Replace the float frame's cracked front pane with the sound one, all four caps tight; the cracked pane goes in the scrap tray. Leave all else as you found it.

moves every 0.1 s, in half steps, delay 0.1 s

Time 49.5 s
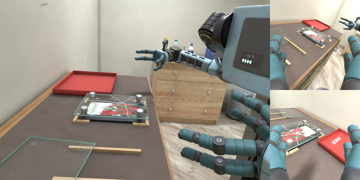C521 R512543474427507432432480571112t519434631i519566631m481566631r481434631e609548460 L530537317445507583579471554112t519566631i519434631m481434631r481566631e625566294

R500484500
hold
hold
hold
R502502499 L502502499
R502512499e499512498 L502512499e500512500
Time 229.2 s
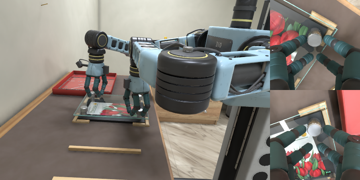C521 R458575435499600500531500595030t519476631i519523631m481514628r481486628e512535487 L499575399499600500545500411029t519523631i519477631m481488628r481512628e516521324

Rm500507502r500492502 Lm500491502r500509502
Rm500505502
Lm500496501r500504501
hold
hold
R502498508500452500500 L506498494500452500500e502496496
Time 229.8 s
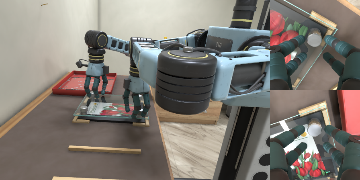C521 R458575435499600501530500595033t519475631i519524631m481524631r481476631e512535487 L499575399499600500545500411033t519524631i519475631m481476631r481524631e516521324

R502500515500404500500 L512498488500406500500e505496490
R501500521500372500500 L518500487500372500500e506496487
R497500523500364500500 L521500488500364500500
R493498520502362499500 L521500492500362500500
R488496519502362499500e499482505 L521498497500362500500
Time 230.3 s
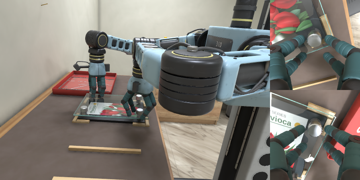C521 R458575438499600500455500589033t519475631i519524631m481524631r481476631e513533490 L502575396500600500595500467033t519524631i519475631m481476631r481524631e517521322

R485498514502362499500e497482499 L524500502500362500500
R483498510500362500500e495482496 L525498506500362500500
R481498507500362500500e494484490 L522500510501362502500
R480498502500362500500e493484485 L518500515501362502500
R480498498502362499500e491482477 L513500518503362501500
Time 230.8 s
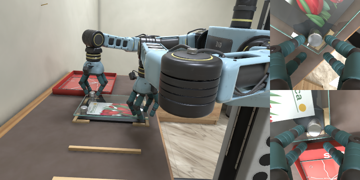C521 R454575441500600500400500504033t519475631i519524631m481524631r481476631e512529491 L507575397499600500574501567033t519524631i519475631m481476631r481524631e517522322

R481498492502362499500 L511498519502362499500
R484498489500362500500 L508498521502362499500
R488498484500362500500 L502498522500362500500
R491500482500362500500 L497498523500360500500
R495500480501362502500 L493500520500360500500
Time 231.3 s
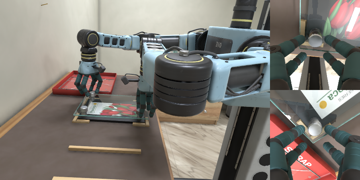C521 R450575439500600500448500415033t519475631i519524631m481524631r481476631e510526486 L508575402500600500477500597033t519524631i519475631m481476631r481524631e516523325

R498498478500362500500e496488477 L489500516500362500500
R503498477500362500500e496486481 L485500514501362502500
R508498479500362500500 L483498510501362502500e496498512
R514500480500362500500 L481498507501362502500
R517498485501362502500 L480498502500362500500
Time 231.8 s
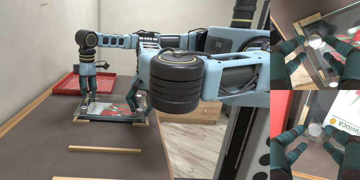C521 R450575434500600500550500413033t519475631i519524631m481524631r481476631e509524482 L505575405500600500404500527033t519524631i519475631m481476631r481524631e514524329

R521498488500362500500 L480500498500362500500
R523498491500362500500 L481500492500362500500
R525498495502362499500t500505500i500495500m500495500r500504500 L484498489501362502500t499496500i500505500m500504500r500496500
R523498500500362500500 L486498485501362502500
R522500505500370500500i500495500m500495500e500494516 L490500483500370500500m500504500r500496500
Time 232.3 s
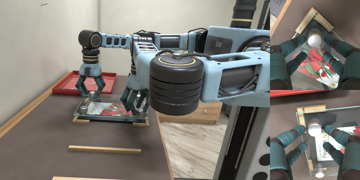C521 R454575432500600500600500502029t519477631i519523631m481522631r481478631e510524484 L500575404500600500430500428029t519522631i519477631m481477631r481523631e514525329

R516500504500408500500t500505500i500495500m500495500r500504500 L495500487500410500500t500496500i500505500m500504500r500496500
R508498502500462500500t500502500i500499500m500499500r500501500 L499500494500462500500m500504500r500496500
R496498498500534500500t500505499i500493498m500493498r500506499 L505498504500534500500t500499500i500503499m500503499r500497499
R488498496500590500500t500509496i500486494m500486494r500513495 L510498513500590500500t500496498i500509496m500508497r500492497
R482500497500624500500t500512495i500480492m500482492r500518493 L515498517500624500500t500491496i500517493m500514494r500486494
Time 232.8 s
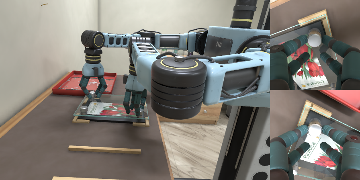C521 R455575432500600500593500536021t519481631i519519631m481516630r481483630e510524486 L499575403500600500459500409022t518519631i519480631m481482630r481518630e515526328

R481498500500636500500r500514494 L518500515500636500500t500489496i500519493m500516494r500484494
R481498504498638501500t500512496i500479492m500491496r500509496e497500483 L521500511500638500500t500489496i500519493m500513495r500487495
R482498509499638503500m500493498e497498488 L523498507500638500500t500488496
R485498514501638502500e499498491 L523498503500638500500m500506498r500494498e498488501
R487498517501638502500i500480492e499500494 L524498497500638500500
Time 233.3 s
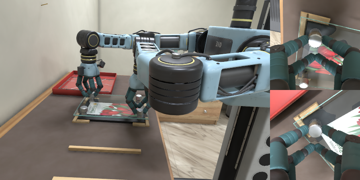C521 R451575433500600500579500438019t519483630i519518631m481505626r481493627e510524482 L503576405500600500401500489018t518517630i519483630m481494626r481506626e514525330

R491498520500638500500 L522498494498638501500
R495498522500638500500 L522498489498638501500
R499498522498638501500 L519498484500638500500
R504498523501638502500 L515498482499638498500
R509498523501638502500e506506522 L511498479500638500500
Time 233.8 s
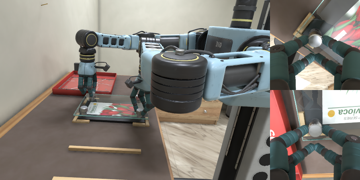C521 R449575437500600500484500401019t519483630i519518631m481505627r481493627e510525483 L507576403500600500442500582018t518518630i519483630m481494627r481506627e515523328

R512498521500638500500e505506520 L505498478498638501500
R516498519498638501500e504506523 L501498478500638500500
R518498515498640501500 L497498479498638501500
R522498510500640500500 L492498479500638500500
R523498507500638500500 L489498481498640501500
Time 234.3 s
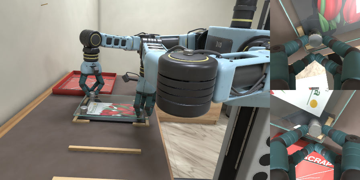C521 R452575440499600500406499467019t519483630i519518631m481505627r481493627e511527489 L508576399500600500543500590018t519518630i519483630m481494627r481506627e517522323

R524498502500638500500 L485498486498640501500
R524498497500638500500e505512509 L482498490498638501500
R521498492498640501500e502510503 L480498493500638500500
R519498489498638501500t499511496m500495497r500506498e502510499 L480498498500638500500
R515498486498638501500e499514491 L480498502500638500500
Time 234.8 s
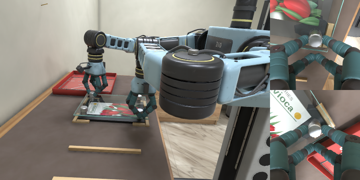C521 R457575439499600500425499567019t519482631i519518631m481505627r481493627e512531491 L504576396500600500600500505018t519518630i519483630m481494627r481506627e518522321

R513498483500638500500e500516484 L481498507498638501500
R509498480500640500500e498512480 L484498512498638501500
R505498481498632501500t500509497i500486495m500495498r500505498 L488498514500630500500t500491497i500514495m500505498r500495498
R503498486498592501500t500503499i500495498m500498499r500502499 L493498511500592500500t500497499i500505498m500502499r500498499
Rt500499500i500501500m500501500r500499500 Lt500501500i500499500m500499500r500501500
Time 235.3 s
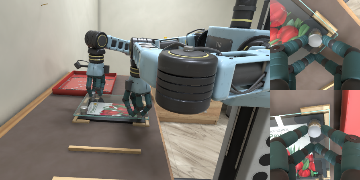C521 R458575435499600500519500598019t518482631i519517631m481505627r481493627e512534489 L500576398500600500556500417019t519518630i519483630m481494627r481506627e517521323

R503498498t500497500i500503500m500503500r500497500 Lt500503500i500497500m500497500r500503500
R502498499500502500500t500495500i500505500m500505500r500495500 Lt500505500i500495500m500495500r500505500
Rt500493500i500507500m500513502r500489502 Lt500507500i500494500m500488502r500512502
Rt500496500i500505500m500514503r500488503 Lt500504500m500487503r500513503
Rt500499500i500502500m500513503r500489503 Lt500501500i500497500m500488503r500512503
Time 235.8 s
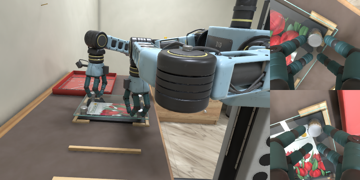C521 R458575435500600500531500595032t518475631i519523631m481513628r481486628e512534488 L499575399500600500545500411031t519524630i519477631m481486628r481514628e516521324

Lt500500501
Rm500505501r500495501 Lm500495502r500505502
Rm500503501 Lm500497501r500503501
hold
hold
R502498508500452500500 L506498494500454500500
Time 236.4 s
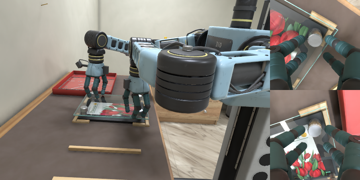C521 R458575435499600500530500595033t518475631i519524631m481524631r481476631e512534488 L499576399500600500546500411033t519525631i519475631m481476631r481524631e516521324

R505500516500406500500 L512500488500406500500
R502500522500372500500 L517500485500372500500e509500483
R499498522502364499500 L521500488501364502500e508500486
R493498520502362499500 L522498494501362502500e505500490
R488498519500362500500 L524500497500362500500e503504493
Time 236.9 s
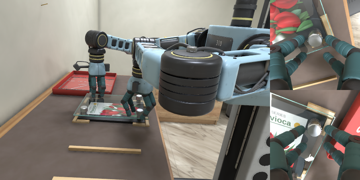C521 R458575438500600500455500590033t518475631i519524631m481524631r481476631e513532490 L502576396499600500595501467033t519525631i519475631m481476631r481524631e517521322

R485498514500362500500 L524500502502362499500e501502497
R483498510500362500500 L522500505502362499500
R481498507500362500500e493486488 L521498511500362500500
R479498501500362500500e492480484 L518498515500362500500
R480498498501362502500e489480478 L516500519500362500500
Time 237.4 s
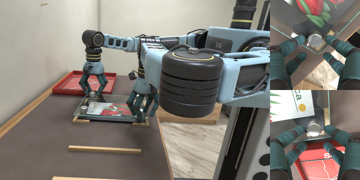C521 R454575441500600500400500504033t518475631i519524631m481524631r481476631e512530491 L507575397500600500574500567033t519525631i519475631m481476631r481524631e518521321

R481500492501362502500e494488478 L511500519500362500500
R484498489500362500500e493490474 L505500520500362500500
R486498485502360499500e494490471 L502500522500362500500
R491498482502362499500e494490471 L496500521501360502500
R495498480501362502500e493488476 L493498520501360502500
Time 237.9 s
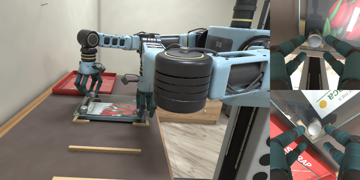C521 R450575439500600500448500414033t518475631i519524631m481524631r481476631e510526486 L508576402500600500477500597033t519525631i519475631m481476631r481524631e516522326

R500498477500362500500 L489498516501362502500
R503498477500362500500 L488498514500362500500
R508500479500362500500 L483498510500362500500
R512498481500362500500 L481500507500362500500
R519500484500362500500 L480500502501362502500
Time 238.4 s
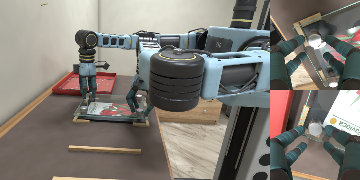C521 R449575434500600500550500413033t518475631i519524631m481524631r481476631e509525482 L505575405500600500404500527033t519525631i519475631m481476631r481524631e514523329

R521498488500362500500e501494506 L480500498501362502500
R523500491500362500500e502492511 L481498492501362502500
R523498496501362502500t500504500i500495500m500495500r500504500 L484498489500362500500t500495500i500504500m500505500r500495500
R523498500500362500500 L486500485500362500500
R524498504502370499500t500504500i500495500r500504500 L490500483500370500500t500495500i500504500r500495500
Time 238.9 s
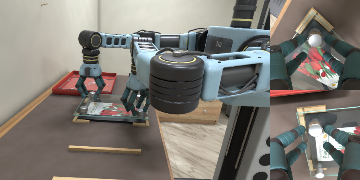C521 R454575432499600500600501502029t518477631i519523631m481523631r481477631e510524484 L500575404500600500430500428030t519523631i519477631m481477631r481523631e514524329

R516498504502408499500t500504500i500495500m500495500r500504500 L495498487501410502500t500495500i500504500m500505500r500495500
R508498502500462500500t500504500r500504500 L499498494501462502500i500504500
R496500498500534500500t500501500i500496499m500497499r500503499 L505500504500534500500i500504500
R486500497500590500500t500505498i500489496m500491497r500509497 L510500513500590500500t500496498i500506498m500505498r500494498
R482500497500624500500t500510496i500482493m500485494r500515494e495496475 L515500517500624500500t500491496i500513495m500512495r500488495
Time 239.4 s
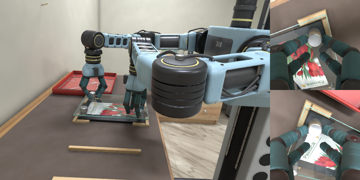C521 R455575432500600500593500536022t518481631i519519631m481517631r481482630e510524486 L499575402500600500459500409021t519518631i519481631m481483631r481517631e515525328

R479498501498636501500t500511496i500481492m500484493r500515494 L516500516500636500500t500487494i500518492m500517492r500483492
R481496504499638503500t500512496i500479492m500487495r500513495 L522498513500638500500t500488495i500517493m500514494r500486494
R482496509499638503500 L524498509500638500500t500487495i500518493m500509496r500491496
R485496514500638500500r500507497 L525498503498638501500t500488496
R487496517500638500500i500479491m500493497 L524498497498638501500
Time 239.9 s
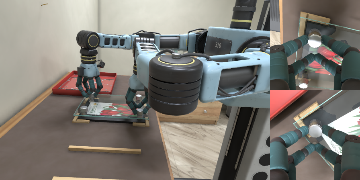C521 R451575433500600500579500438018t518483630i519518631m481505627r481494627e509525482 L503576405500600500401500489018t519516630i519482630m481494626r481506627e514525330

R492496521500638500500e500498500 L524498493498638501500
R496496521501638502500e501498506 L521498488500638500500
R500498523501638502500e503500512 L519498484499638498500
R504498523500638500500 L515498482499638498500
R509498523498638501500 L511498479498638501500
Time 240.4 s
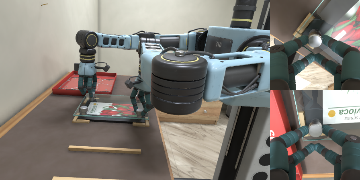C521 R449575437499600500484500401018t518483630i519518631m481505627r481494627e510525483 L507576403500600500442500582018t519517630i519483630m481494627r481506627e515524328

R512496521498638501500t500510497i500480492m500494497r500506498 L508498479498638501500i500516494m500506498r500494498
R516496519500638500500 L503498477498638501500
R518496515500638500500e508508521 L498498478497638499500
R522496510500638500500t500510497i500482493m500496498r500505498e507508519 L492498479497638499500t499490496i500514494m500504498r500496498
R523496507500640500500t500509497i500486494m500498499r500502499e505506516 L489498481498638501500t499491497i500512495m500502499r500498499
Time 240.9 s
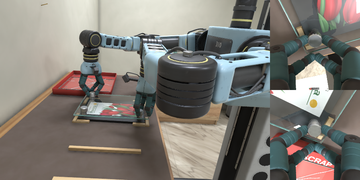C521 R452575440499600500406500466018t518482631i519517631m481505627r481493627e511528488 L508576399500600500544500590018t519517630i519482630m481494627r481506627e517523323

R524498502498640501500t500507497i500489496m500501500r500499500 L485498486500638500500t499492498i501511496m500501500r500499500
R523498496498640501500t500506498i500491497m500502501r500497501 L481498488500638500500t500493498i501510497m500501500r500499500
R523498491498638501500t500505498i500492497m500503501r500497501 L480498493498640501500m500501500r500499500
R521498488500638500500t500509497i500488495m500498499r500502499 L479498496498640501500t500493498i501509497m500499500r500501500
R516498484500638500500t500513495i500482492m500492496r500508496e499510491 L479498503498638501500t500494498i501507497m500498500r500502500e498490508
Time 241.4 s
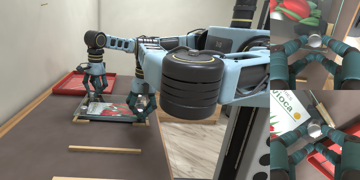C521 R457575440499600500425499567019t518481631i519517631m481508628r481491628e512531491 L504576396500600500600500505019t519517631i519482631m481493628r481507628e518522321

R512496481498638501500i500481492m500491496r500509496e500510488 L481498507500638500500t499495499i501506498m500497501r500503501e490490511
R507496480498638501500t500514495i500480492m500492496r500509496e497508483 L482500513500638500500t499496499i501505498m500497501r500503501
R504496479498630501500t500510497i500485495m500494498r500506498e497508479 L485500514500630500500m500499500r500501500
R501496486500592500500t500503499i500495498m500498499r500502499 L490500511501592502500t500498500i500502500m500501500r500499500
Rt500499500i500501500m500501500r500498500 Lt500501500i500499500m500501499r500500499
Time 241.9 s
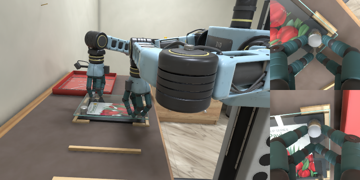C521 R458575435500600500519500598019t518482631i519517631m481506627r481493627e512534489 L500576398501600500556499417020t519518631i519482631m481490628r481510628e516521324

Rt500497500i500503500m500503500r500496500 Lt500503500i500497500m500498500r500502500
Rt500495500i500504499m500505500r500495500 L501500502t500505500i500495500m500495500r500505500
Rt500493500i500506499m500513502r500489502 Lt500507500i500493500m500489502r500511502
Rt500496500m500514503r500488503 Lt500508500i500497500m500488502r500512502
Rt501499500i500503500m500512503r500489503 Lt500507500m500490502r500510502
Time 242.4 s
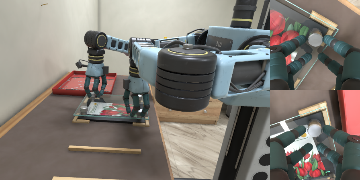C521 R458575435500600500530500595031t518475631i519522631m481513628r481486628e512534487 L499576399500600500545500411031t519523631i519476631m481485629r481515629e516520324

Rm500508502
Rr500495501 Lm500496501r500504501
Rm500503501 Lt499499500
Lt500495499i500508498m500506499r500494499
Lt500490498i500515496m500514496r500486496
Lt500487496i500520493m500520493r500480493
